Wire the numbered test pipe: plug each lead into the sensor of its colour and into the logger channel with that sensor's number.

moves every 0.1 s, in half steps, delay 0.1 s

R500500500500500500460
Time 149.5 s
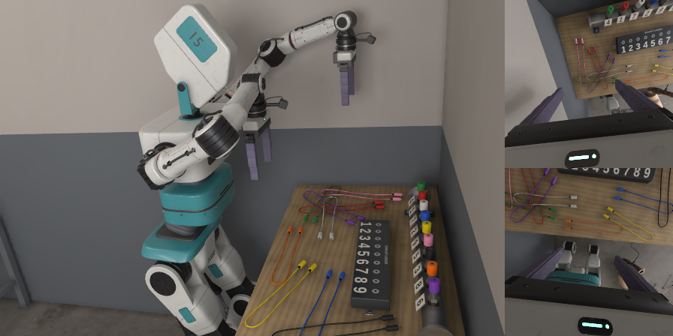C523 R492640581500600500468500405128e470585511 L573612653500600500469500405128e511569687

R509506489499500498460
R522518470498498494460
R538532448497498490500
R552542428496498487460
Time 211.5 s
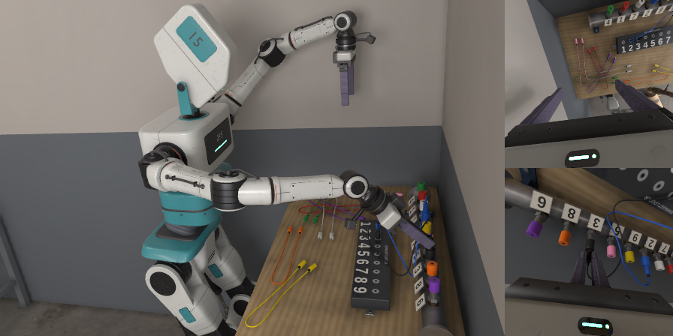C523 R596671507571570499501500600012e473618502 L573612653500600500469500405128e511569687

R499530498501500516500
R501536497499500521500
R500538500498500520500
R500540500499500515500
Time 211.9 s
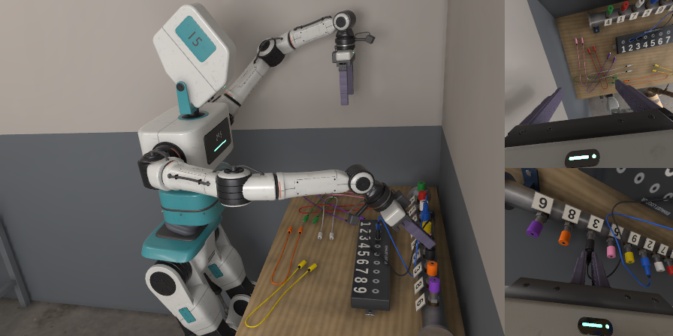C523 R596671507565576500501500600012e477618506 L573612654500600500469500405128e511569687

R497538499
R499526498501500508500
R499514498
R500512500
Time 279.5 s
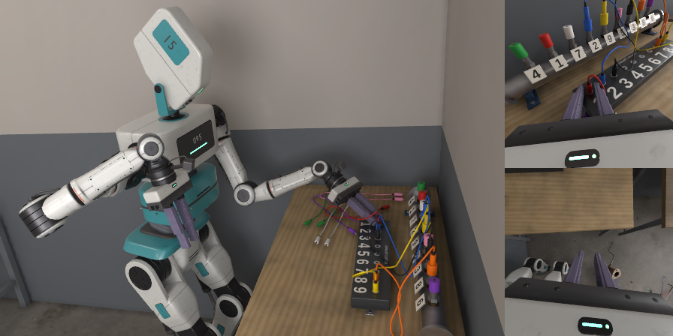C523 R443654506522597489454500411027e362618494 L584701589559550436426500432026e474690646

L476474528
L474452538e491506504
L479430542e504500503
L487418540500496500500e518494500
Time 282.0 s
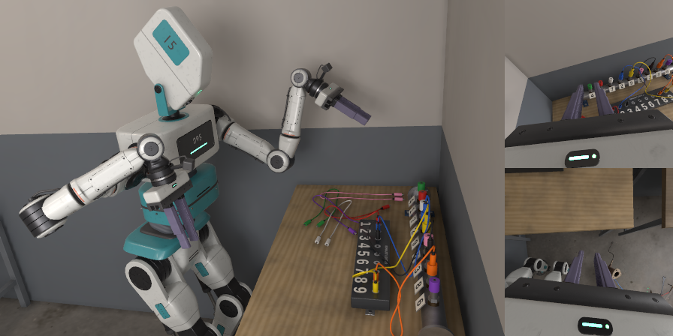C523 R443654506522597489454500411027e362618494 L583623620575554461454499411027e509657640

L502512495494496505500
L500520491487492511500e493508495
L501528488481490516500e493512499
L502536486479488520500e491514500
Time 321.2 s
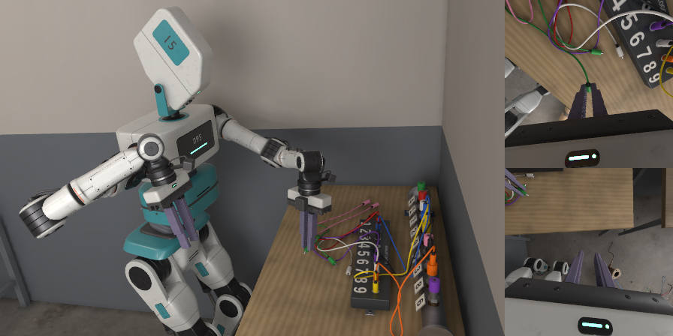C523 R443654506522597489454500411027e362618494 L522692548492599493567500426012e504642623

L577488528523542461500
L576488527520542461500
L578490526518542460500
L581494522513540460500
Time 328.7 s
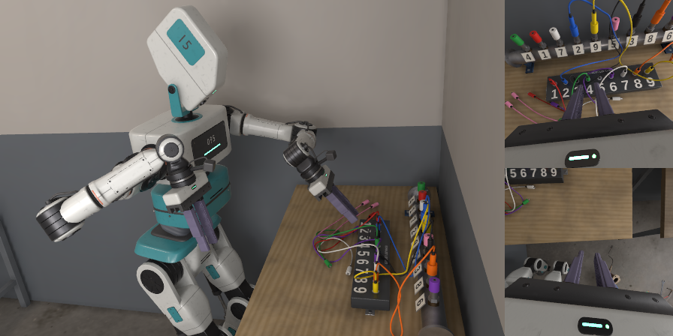C523 R456653500522597489455500411027e375618487 L559679561560579484475500403026e531638645

hold
hold
hold
L499500498498498501500
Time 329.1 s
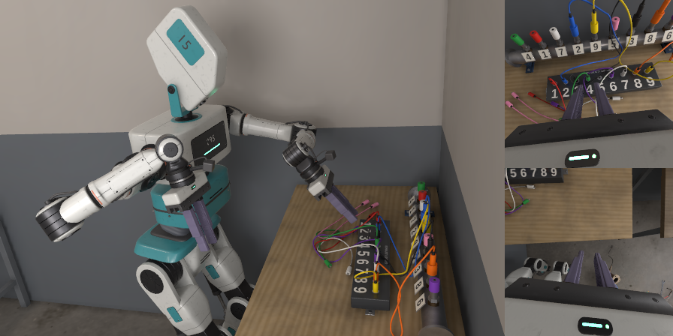C523 R456654500522597489455500411027e375618488 L559679561560579484475500403026e531638645

L497500490492494506500
L495500480484486512500
L492502470475476521500e488526484
L490506462466466530500e483538479
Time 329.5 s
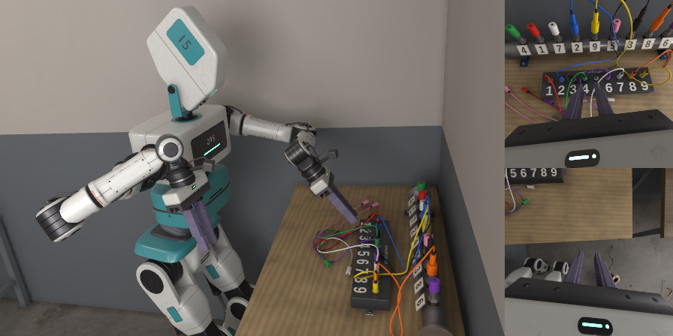C523 R456654500522597489455500411027e375618488 L558679558555581482483490402026e531639644

L491512458460458537500e480542477
L489518459458450545500e475546477
L487524460458444554500e471548477
L487534464460440560500e466550476
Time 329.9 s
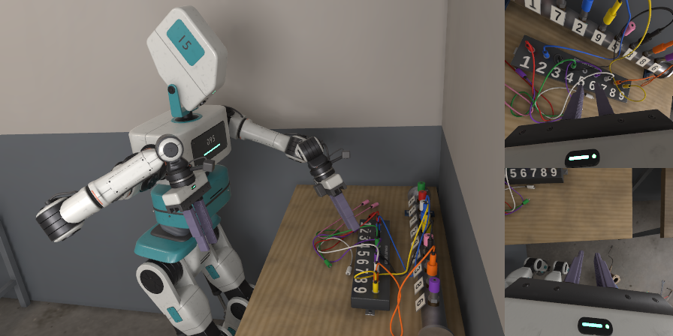C523 R456653500522597489455500411027e375618487 L555682549536589472525462411026e526648639

L485546469464438562500e463554478
L481552476471438563500e462550481
L480556481477442562500e463544483
L477554485483450557500e467536487
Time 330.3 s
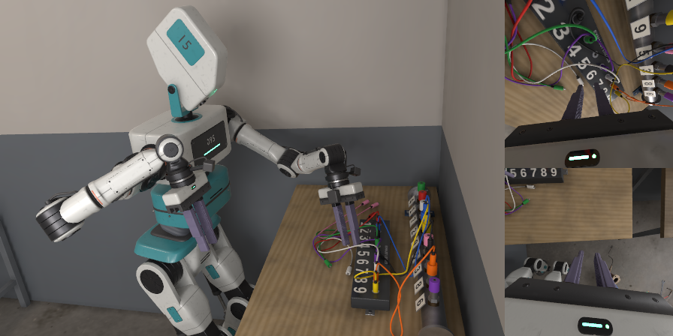C523 R456654500522597489455500411027e375618488 L551693543507591460578470445026e518658633

L477550489488458548500e471532490
L479540494493468537500e477526494
L485528496496478524500e482518495
L493512499497490512500
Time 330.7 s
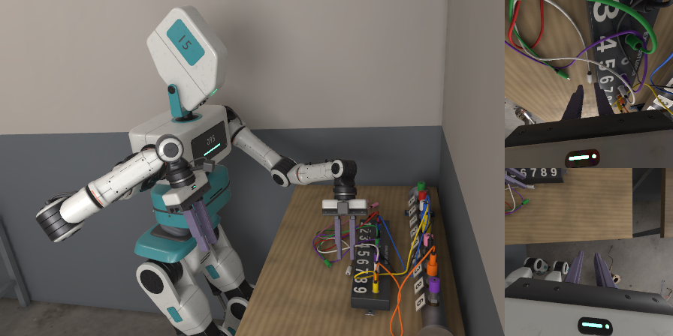C523 R456654500522597489455500411027e375618488 L547703541489587452596497473026e512665631

hold
L502500499500500500500
hold
hold
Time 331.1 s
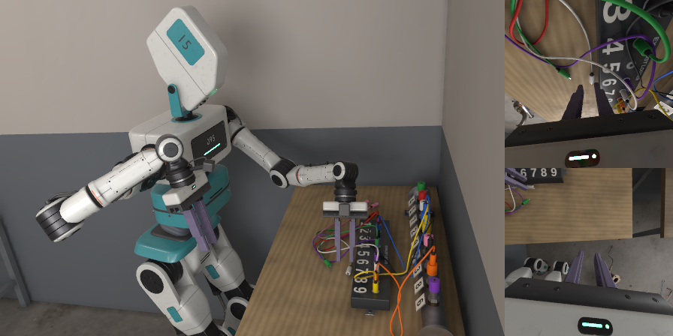C523 R456654500522597489455500411027e375618488 L546704541487586451597501475026e511666631

L501512493
L505524487
L504532489
L503532496
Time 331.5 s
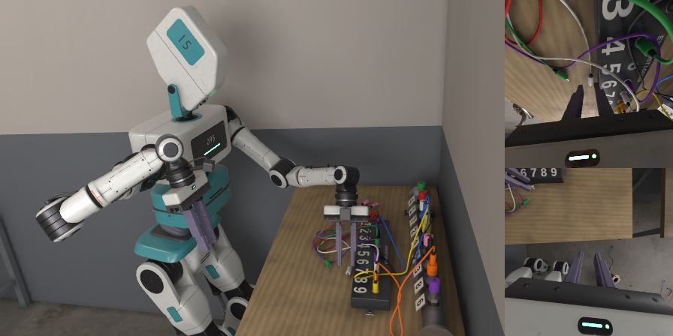C523 R456654500522597489455500411027e375618488 L547707539487586452597501475026e510666629

L504528503
L505516506
L504508509
L505506511
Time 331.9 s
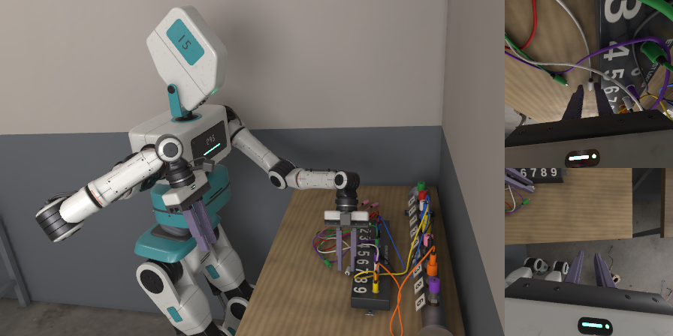C523 R456654500522597489455500411027e375618488 L547711539487586451597500475026e510667630

L504504509
L504504505
hold
L504504503
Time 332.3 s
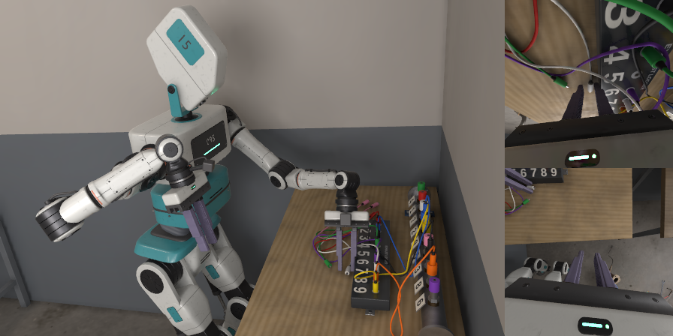C523 R456654500522597489455500411027e375618488 L547711540487586451597500475026e509668630

hold
hold
L504504503502498499474
hold
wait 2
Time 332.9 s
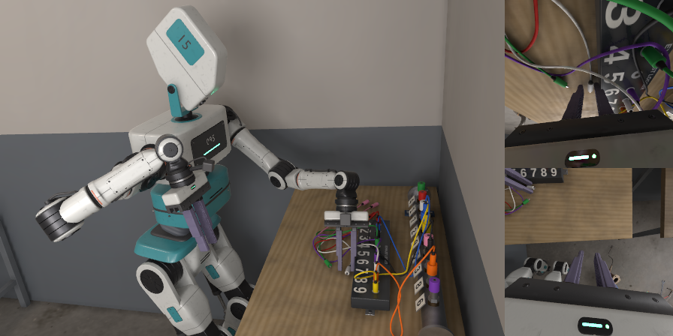C523 R456654500522597489455500411027e375618488 L547711540488586451597500475020e509668630

hold
hold
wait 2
L500480500
L499460503502502499500
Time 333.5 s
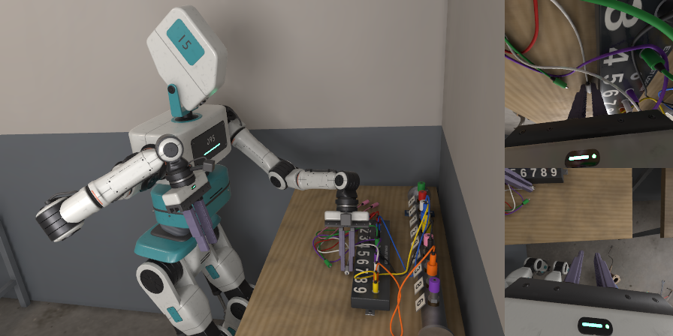C523 R456654500522597489455500411027e375618488 L547711540488587452597500475012e509668631

L500446504508508498500
L501444506516516497500
L503436512527524491500
L508428521535530485500
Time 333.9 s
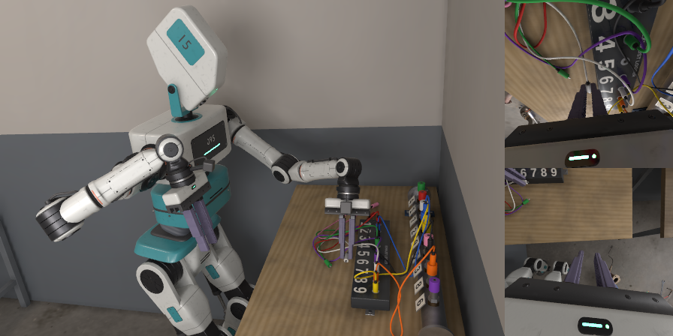C523 R456654500522597489455500411027e375618488 L548700542486591460594500467012e513661627

L517418530540536481500
L527416540542540477500
L541422556542540473500
L552432566538540468500
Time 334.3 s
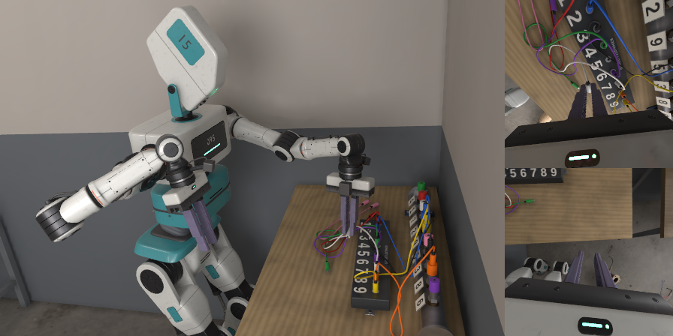C523 R456654500522597489455500411027e375618488 L552682549495600492581500442012e515636616

L564446571535540467500
L575458572533540464500
L587466564532540460500
L594472552529540459500
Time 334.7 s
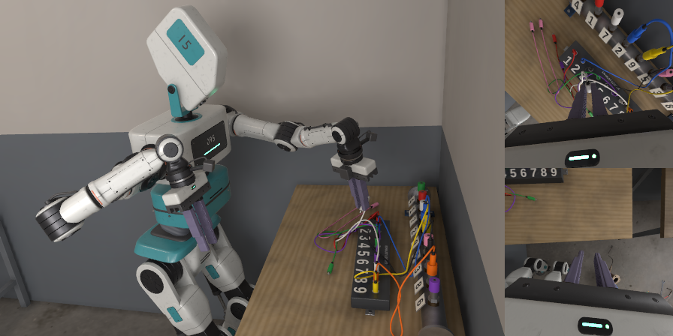C523 R456654500522597489455500411027e375618488 L567671564523596516560499420012e517627616

L600476536526540458500e527510542
L606478521521542456500
L611480508516542455500
L609486500512540452500
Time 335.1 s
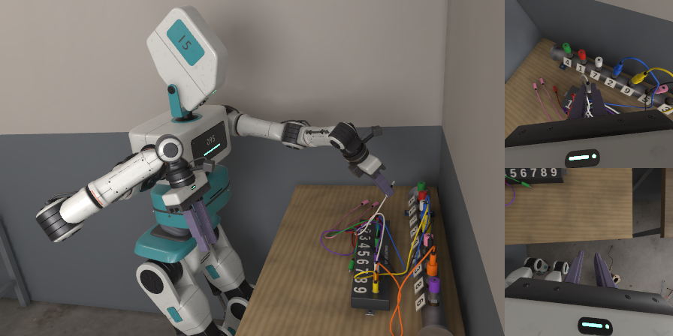C523 R456654500522597489455500411027e375618488 L590665572558579519531500405012e523630625

L599492494509536455500
L585498492506532462500
L562508494501526470500
L538518497500518478500
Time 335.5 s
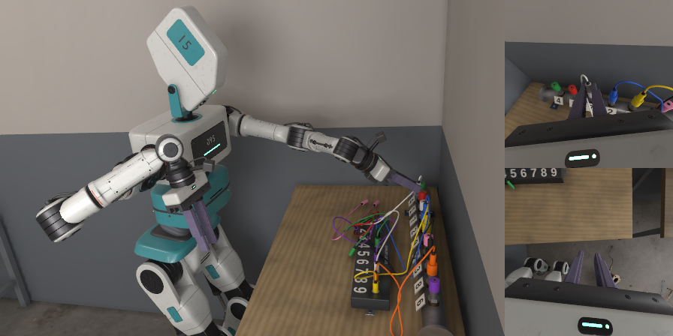C523 R456654500522597489455500411027e375618488 L611664570582557505506501400012e528636635

L519514497500510487500
hold
hold
hold
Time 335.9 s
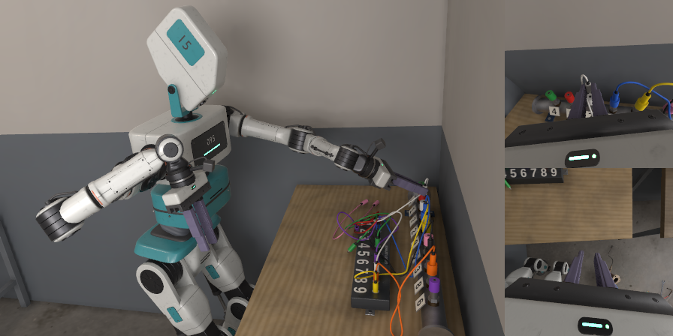C523 R456654500522597489455500411027e375618488 L614667570587550499499500400012e529640640

L498512501
L496522502
L496524502
L498520501
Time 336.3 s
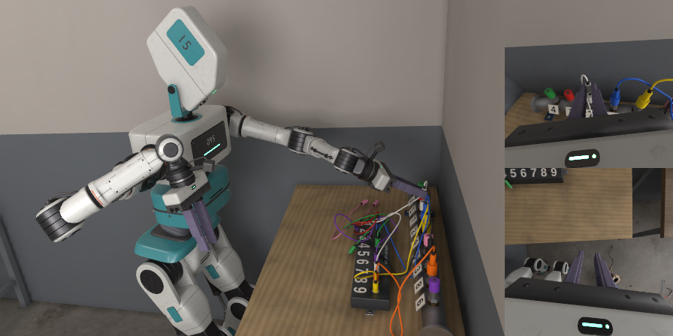C523 R456654500522597489455500411027e375618487 L614670570587550500499500400012e529641640

L500518500
L500518500
L500518500499500503500e501498502
hold
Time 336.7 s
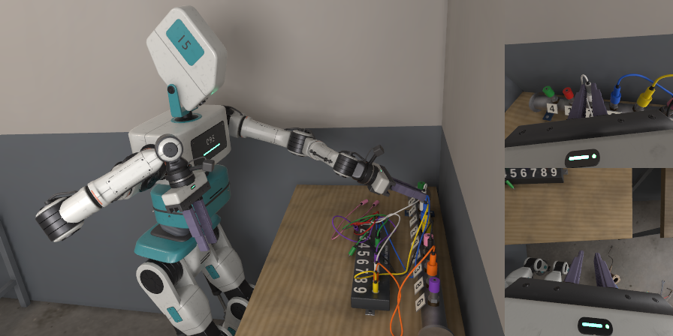C523 R455653500522597489455500411027e375618487 L614672570587548499499500400012e528643641

hold
hold
L500508500
L500502500
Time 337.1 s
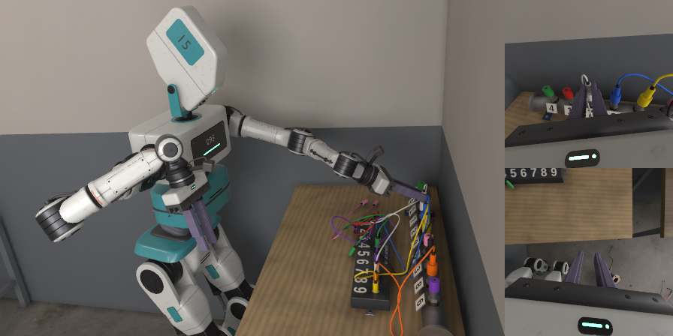C523 R455654500522597489455500411027e375618488 L614672570587549499500500400012e529642641

hold
L500500500
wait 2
L500502500500500500510
L500502500500500500505
hold
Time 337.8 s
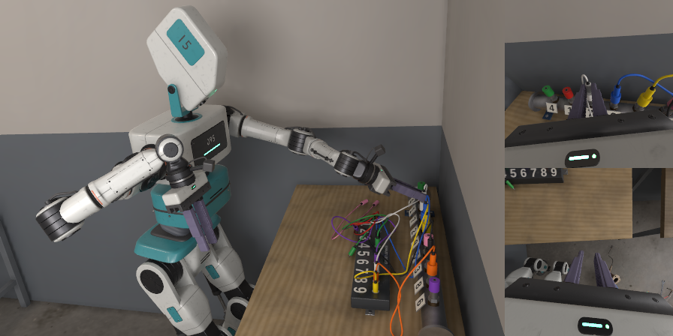C523 R456654500522597489455500411027e375618488 L614672570587550499500500400012e529642641

hold
hold
hold
hold
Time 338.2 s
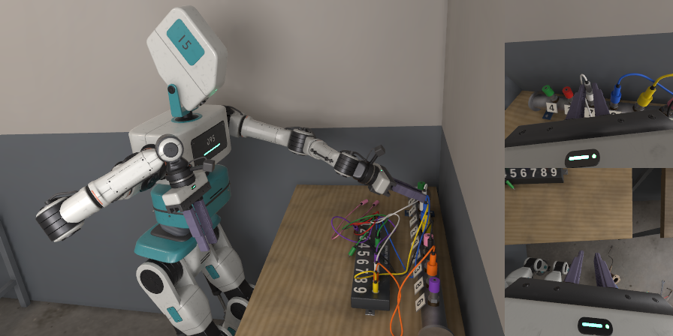C523 R456654500522597489455500411027e375618488 L614672570587550500500500400017e529642641

hold
L502496499
L502494499
hold
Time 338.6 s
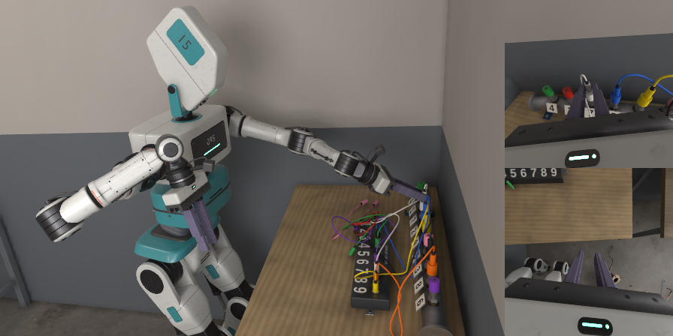C523 R456654500522597489455500411027e375618488 L614672570586550500500500400017e529642641

hold
hold
L501500502500500500483
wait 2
L500500500
hold
